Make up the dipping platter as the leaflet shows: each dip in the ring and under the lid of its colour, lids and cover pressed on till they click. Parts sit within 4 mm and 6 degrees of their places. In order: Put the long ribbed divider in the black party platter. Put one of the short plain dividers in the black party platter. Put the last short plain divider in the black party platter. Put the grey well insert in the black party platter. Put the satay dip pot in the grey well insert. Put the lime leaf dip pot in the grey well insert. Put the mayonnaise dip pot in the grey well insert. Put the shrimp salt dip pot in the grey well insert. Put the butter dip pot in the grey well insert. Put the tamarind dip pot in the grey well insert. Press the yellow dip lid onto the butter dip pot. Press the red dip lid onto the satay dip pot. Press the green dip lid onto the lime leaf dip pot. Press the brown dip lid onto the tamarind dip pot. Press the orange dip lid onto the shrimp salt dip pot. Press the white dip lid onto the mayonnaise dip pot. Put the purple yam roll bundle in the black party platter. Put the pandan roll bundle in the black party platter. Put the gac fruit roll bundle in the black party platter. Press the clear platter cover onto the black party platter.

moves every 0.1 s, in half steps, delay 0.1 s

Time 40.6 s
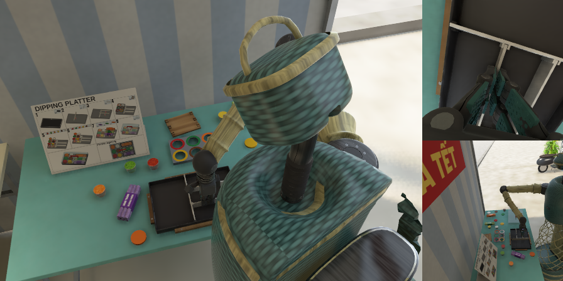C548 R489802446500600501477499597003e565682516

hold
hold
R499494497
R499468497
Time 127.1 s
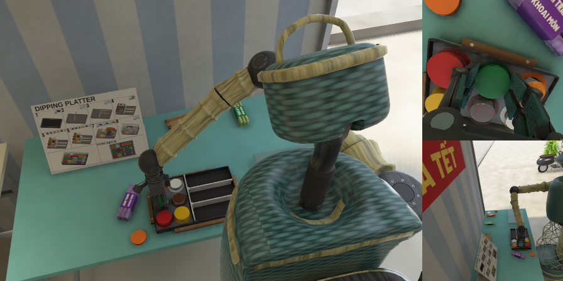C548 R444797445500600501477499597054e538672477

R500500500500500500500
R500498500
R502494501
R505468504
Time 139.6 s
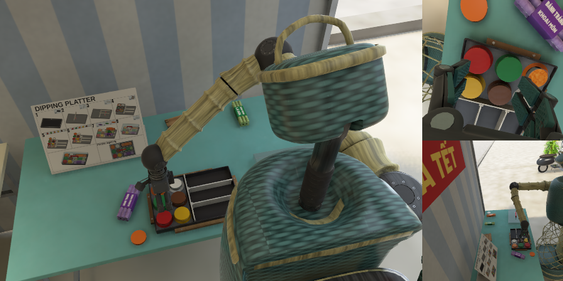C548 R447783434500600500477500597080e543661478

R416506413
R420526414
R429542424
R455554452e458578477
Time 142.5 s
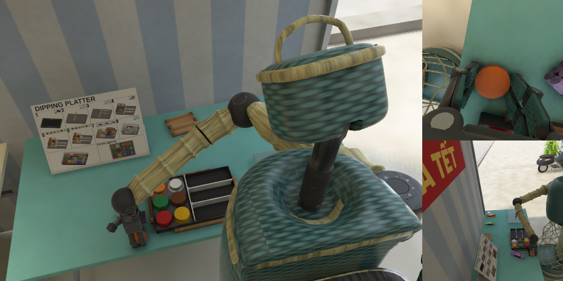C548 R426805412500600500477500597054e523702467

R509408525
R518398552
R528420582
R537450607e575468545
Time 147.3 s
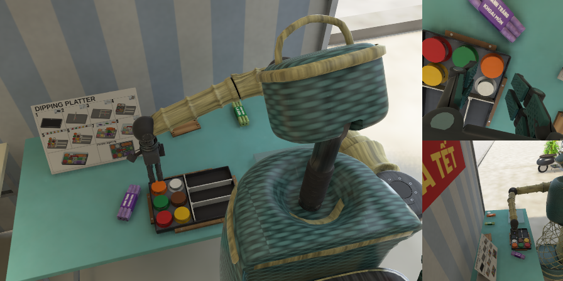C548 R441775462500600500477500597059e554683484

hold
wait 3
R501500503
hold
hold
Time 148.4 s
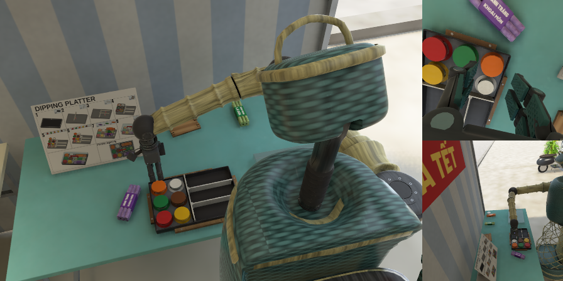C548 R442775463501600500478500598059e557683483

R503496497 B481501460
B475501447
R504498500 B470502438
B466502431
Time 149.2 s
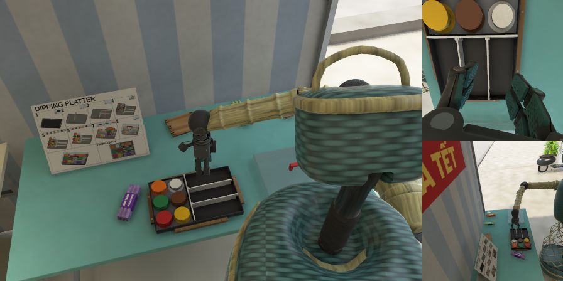C548 R495775466500600500513500599059e612683443

B471502442
B476501453
R497502501 B482501466
R495502502 B490500479
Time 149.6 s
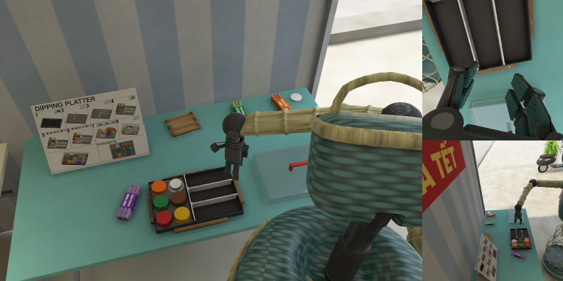C548 R519775461500600500529500596059e629683422

R497502503 B498500492
R497502503 B508500499
B520500501
B532500500
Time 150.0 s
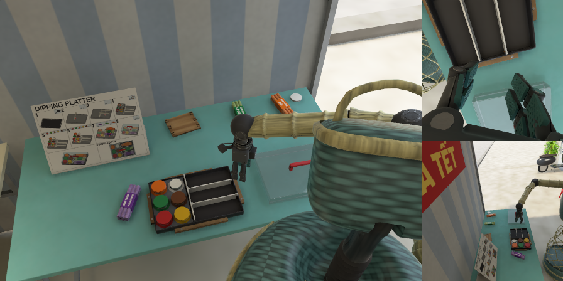C548 R522775461500600500531500595059e630683421

B542500500
B550500500
B554500501
B556500501
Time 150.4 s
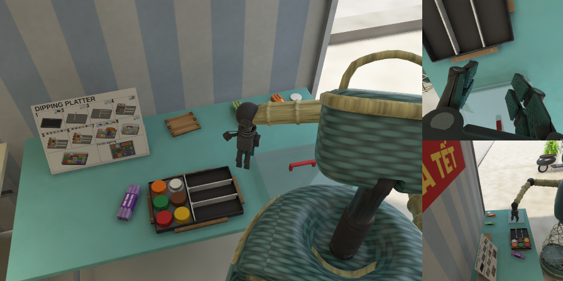C548 R528775478501600500531500595059e635683437

B554500501
B550500501
B543500500
B533500500
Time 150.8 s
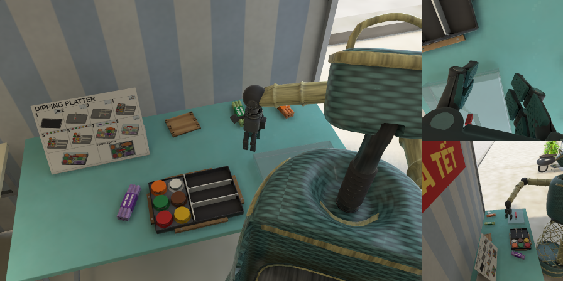C548 R536775502500600500531500595059e644683463

B521500500
B509500501
B501500507
B498500518
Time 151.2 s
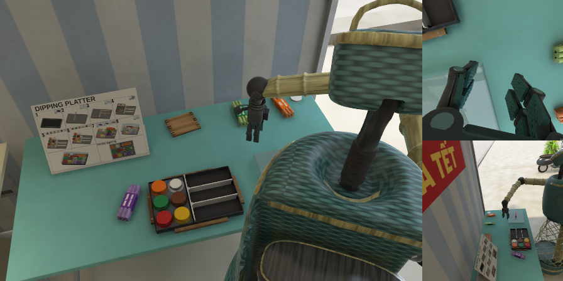C548 R538775509500600500531500595059e646683469

B496500530
R497502501 B495500541
R496500499 B494500552
R494498498500498500500 B492500560
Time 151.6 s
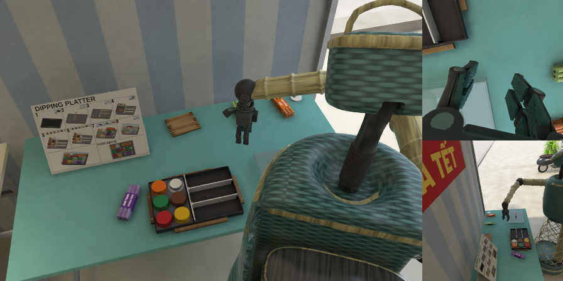C548 R521775504500600500521500598059e629683477

B492500567
B492500572
B491500576
B491500578
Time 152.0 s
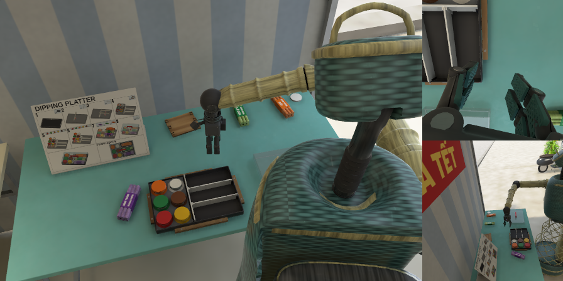C548 R487775489500600500499500600059e598683484

B492500577
B492500574
B492500571
B493500564
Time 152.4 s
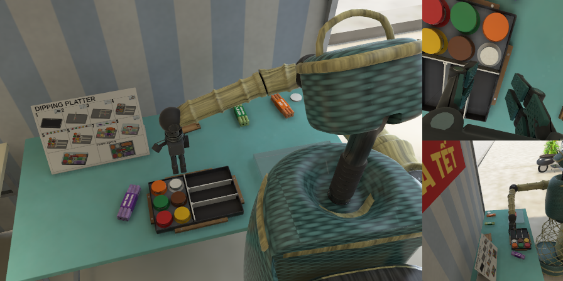C548 R459775468501600500479500598059e572683486

B494500556
B494500547
R502500501 B495500536
R504500501 B497500524
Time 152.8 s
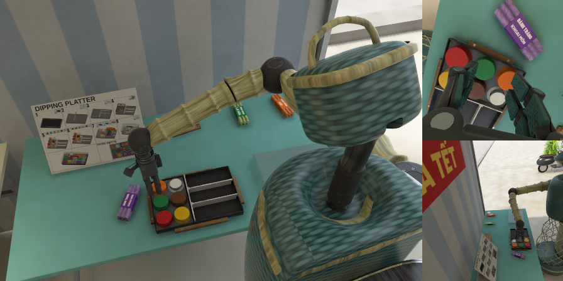C548 R436775444501600500461500592059e543683482

B499500512
R503500503500502500500
hold
hold
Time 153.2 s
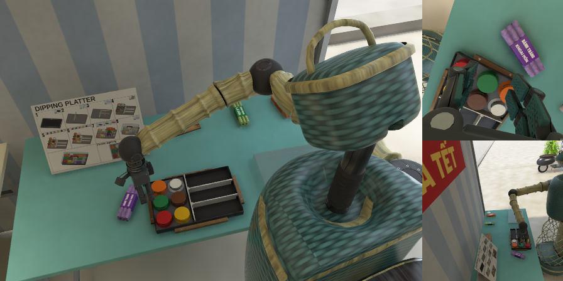C548 R433775440501600500459500591059e540683482

hold
hold
R503500503500500500521
R523500522
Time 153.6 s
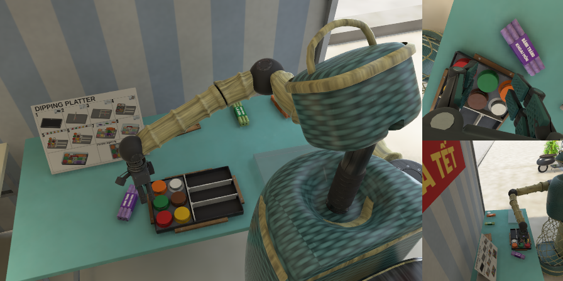C548 R434775440501600500459500591059e541683482

R545500544500502500500
R570500568
R586500581500502500500
R590500587500504500500
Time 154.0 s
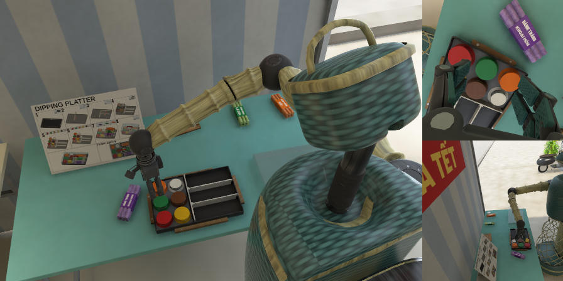C548 R445775451500600501460500592080e556680490

R590500587e606498538
R592502588498502499500
R594504589499504497500
R593502591501504498500
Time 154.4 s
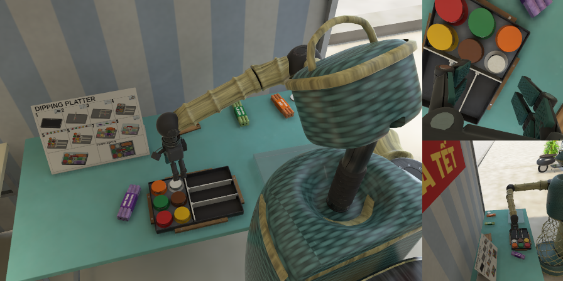C548 R465776470500600500462500593080e579679497

R592500588
R592500588500504500500e603496511
R590502587e597498506
R591502590501504498500e594500503
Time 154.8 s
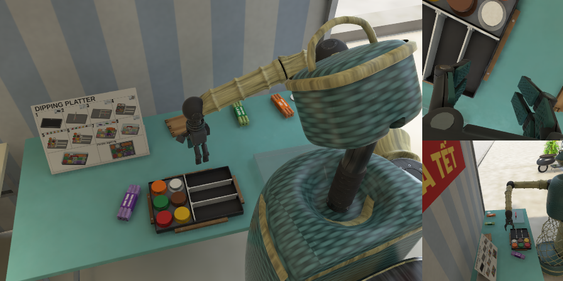C548 R483776487500600500464500593080e596678499

R589498589
R591502586501502498500
R592502588501504498500
R588500588e575502491
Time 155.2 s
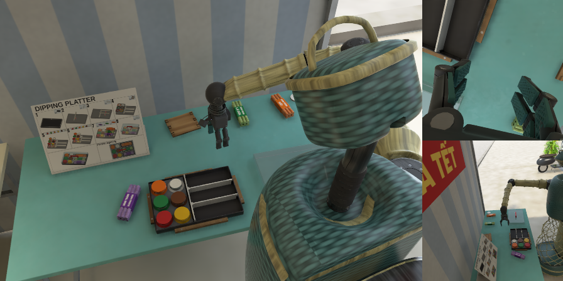C548 R506776509501600500467500594080e621677499

R588502587500502500500
R592502588500502500500
R590498587500504500500
R591502586501504498500
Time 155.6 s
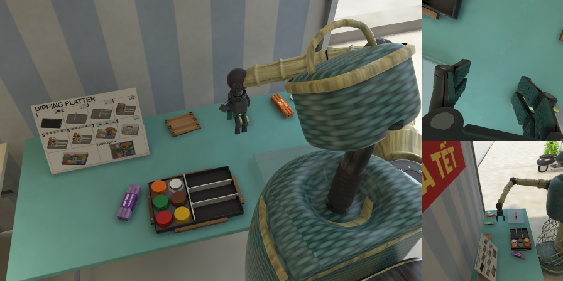C548 R526776529500600499469501595080e636678496

R592502588e553510486
R590500587501502498500
R591502590500504500500
R589502589502504501500
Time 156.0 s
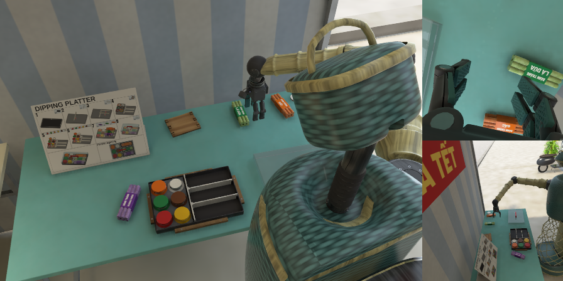C548 R546777548501600499471501596080e646679493

R590500587503504499500
R590498587
R590500587500502500500
R592502588502504501500
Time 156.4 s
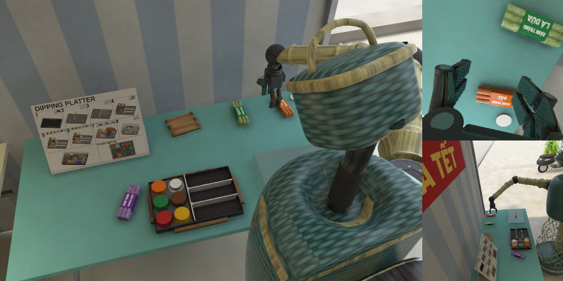C548 R566777568500600499473501596080e651681491

R590504587503504499500
R588510587
R583520583501502498500e481532505
R581544577503504499500e473546509
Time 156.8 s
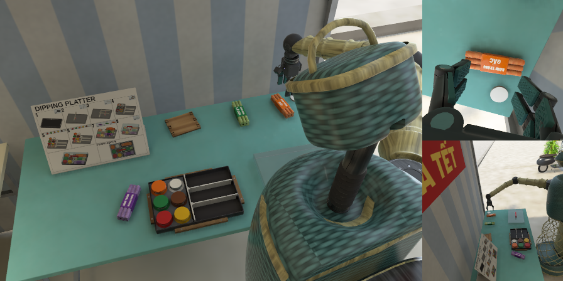C548 R584778585500600499475501597080e650683492

R567566565e461554511
R538572541
R514562514
R500534500
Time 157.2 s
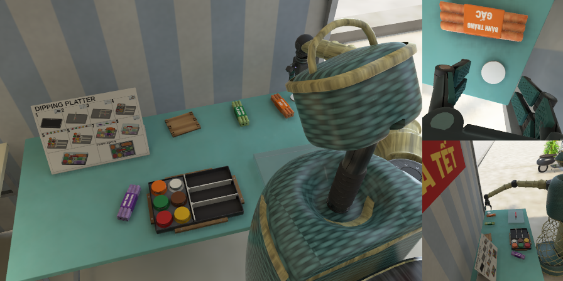C548 R599791599500600499476501597080e642694494

R494508498
hold
hold
hold
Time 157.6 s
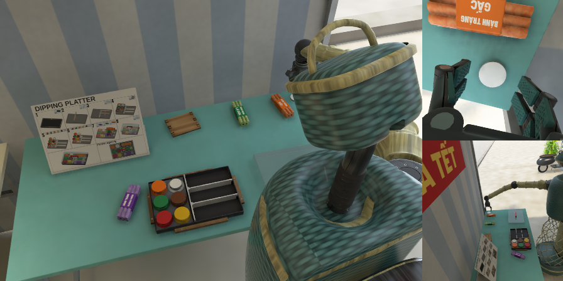C548 R599795599500600500476500597080e641697494

hold
hold
R496496499
hold
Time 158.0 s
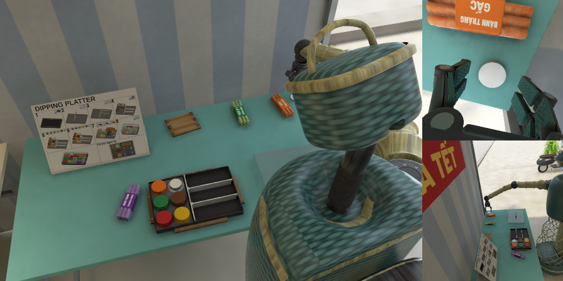C548 R599795599500600500476500597080e641696494

hold
hold
R503520499498502499500
R506542500
R504548500
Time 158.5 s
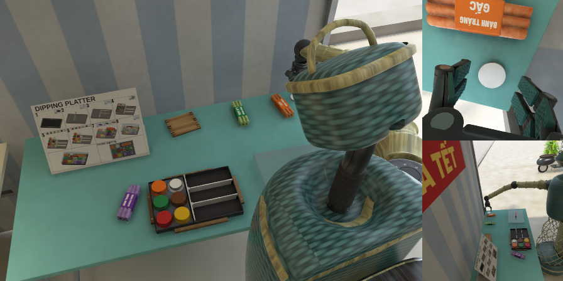C548 R599798599501600499477501597080e638699494

R504538501
R503524499
R499510497502500501460
R498502499502500501460
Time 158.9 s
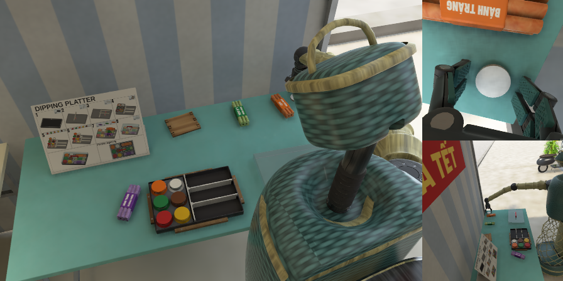C548 R600805599501600499477501597080e636703494

R500500500500500500460
R500498500500500500460
R498498499500500500490
R499498497500500500490
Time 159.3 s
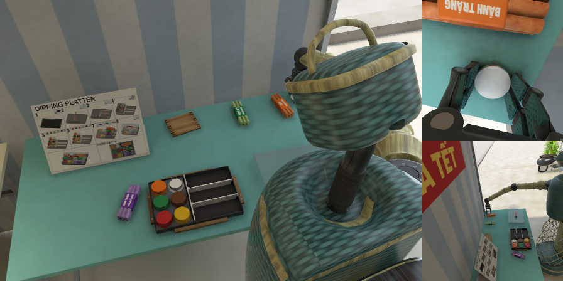C548 R600806599500600499477501597055e636703494

R499494497500500500490
R500466500
R496432499
R486400486
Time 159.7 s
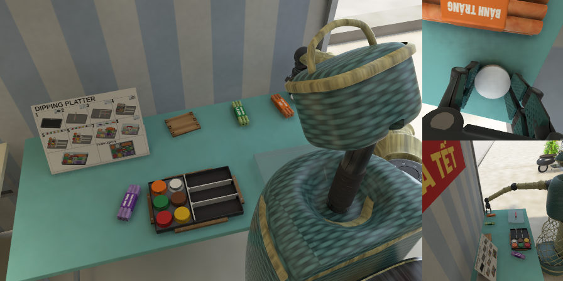C548 R600801599500600499477501597055e640699494

R471386471
R447400449
R425428429498500499500
R412458418
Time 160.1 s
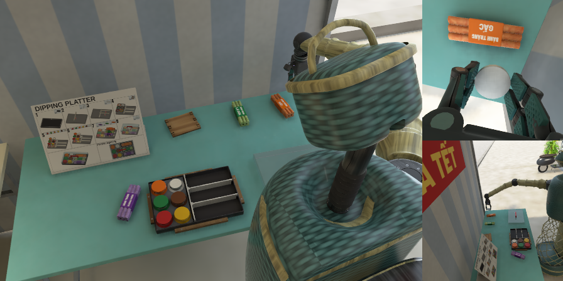C548 R591780591500600500477500597055e650684492

R406476411
R403492408
R401498407e495496502
R401500407
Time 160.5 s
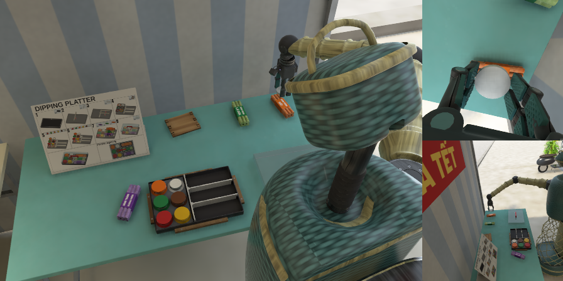C548 R574776575501600500477500597055e652680491

R401500407
R398500406
R399500408
R402500410
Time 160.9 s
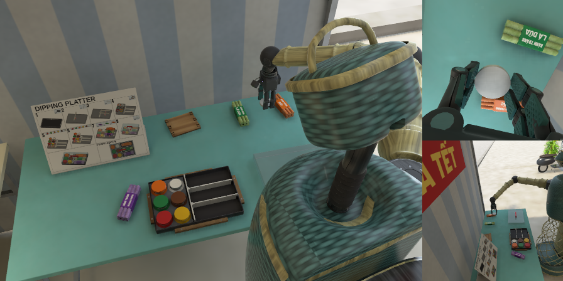C548 R550776552501600500477500597055e645678493

R401500407e456498513
R401500407e449504514
R403500408
R404500410
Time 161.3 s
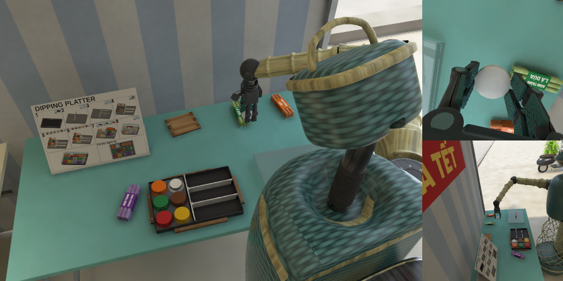C548 R531775535501600500477500597055e637677496

R404500410
R402498410
R404498410e421506510
R403498408
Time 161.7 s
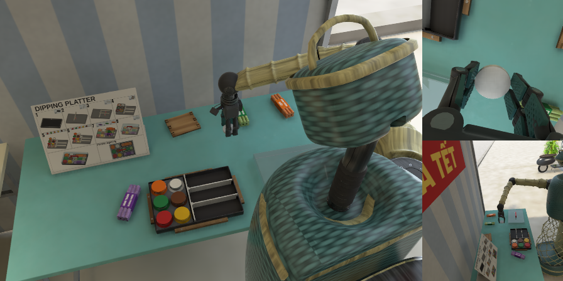C548 R511776516501600500478500597055e622676498

R407500409
R403498408
R402500410
R402500410e400508493
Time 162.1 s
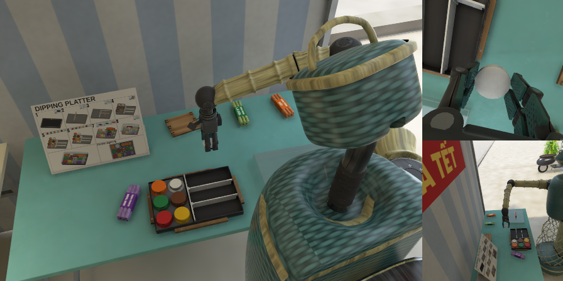C548 R487775493501600500477500597055e596677499

R406504411e401518489
R407514409
R412526418
R439544442
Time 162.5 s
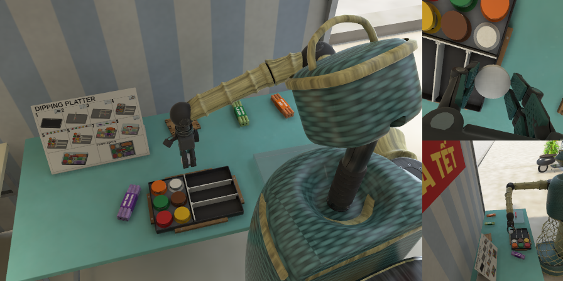C548 R468777476501600500477501597055e579679497

R465546469
R489530489
R501510498
hold
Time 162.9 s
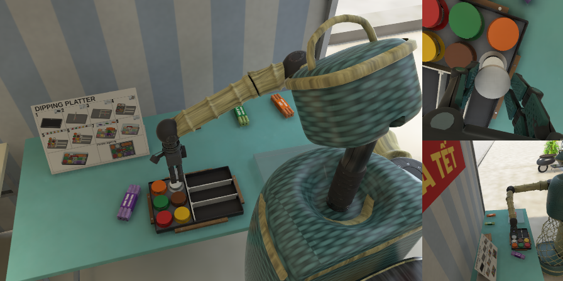C548 R459785467501600500477500597055e568685494

hold
hold
hold
R503500503
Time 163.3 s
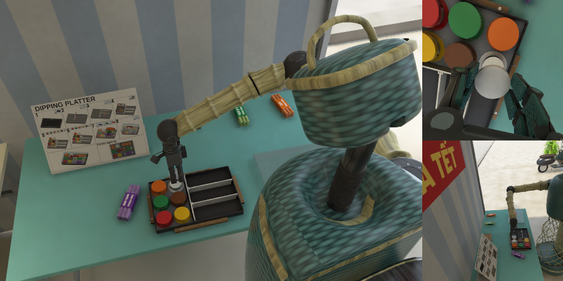C548 R459785467501600500477500597055e568685494

hold
R502500501
hold
hold
R500500500
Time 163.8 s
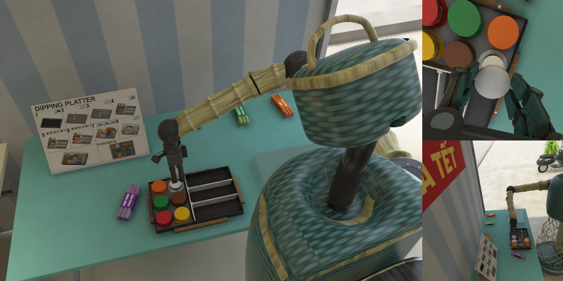C548 R460785468501600500477500597055e569685494

R496512499
R490532494
R487542490
R487540490
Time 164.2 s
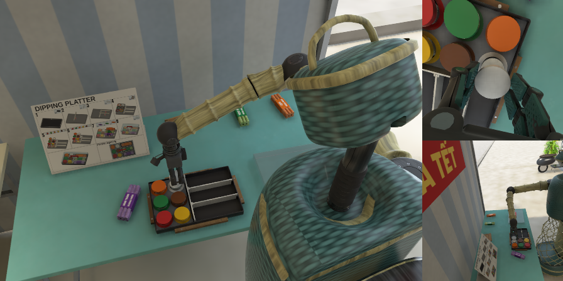C548 R459790467501600500477501597055e567687494

R491532494
R498528499
R500526500
R501526498
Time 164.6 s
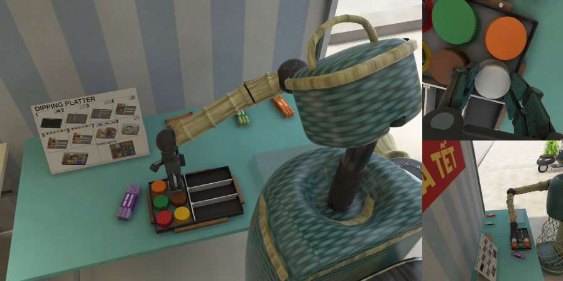C548 R457797466501600500477500597055e564692492

R501520498
hold
R500518500500498500500
hold
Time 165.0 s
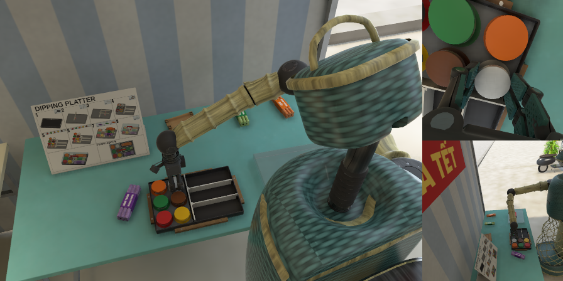C548 R457798466500600500477500597055e564692492

hold
R501510498
R501504498498500499510
R501502498498500499504
hold
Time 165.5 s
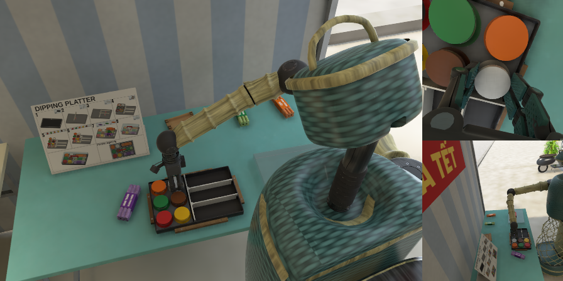C548 R457798466501600500477500597063e564692492

hold
R500492500
R497472501
R489448496500494500516
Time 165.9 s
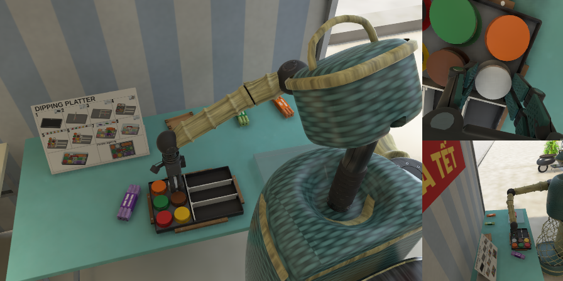C548 R457797466501600500477500597059e565691492

R461434478500472500500e471468493
R431436462500450500500e442476479
R407456452501436498500e414490466
R396478448503430499500
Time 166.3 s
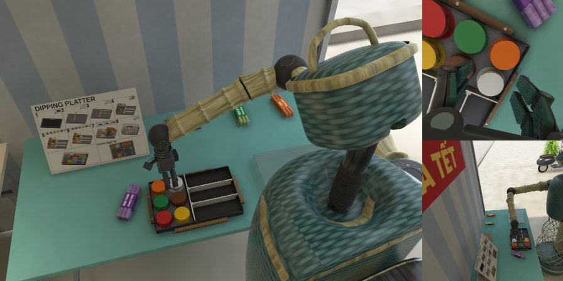C548 R449785462500600500458500591075e558686491

R392496440500426500500
R393498445500426500500
R398516447502428501500
R403526446501434503500
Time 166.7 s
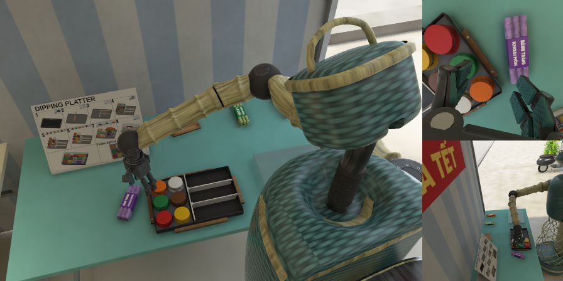C548 R423782449502600500413501549075e531689476

R433538463501454503500
R468544483501478503500
R493532497501492503500
hold
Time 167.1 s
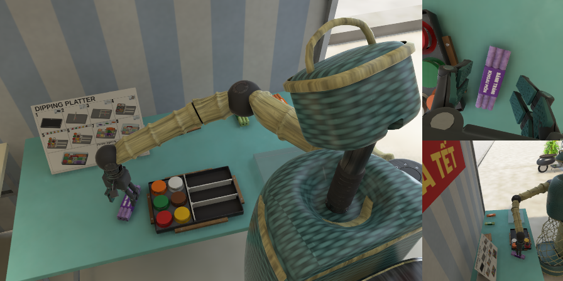C548 R411789442501600500403501523075e522694468

hold
hold
R502516516500500500500
R505532532498498499500
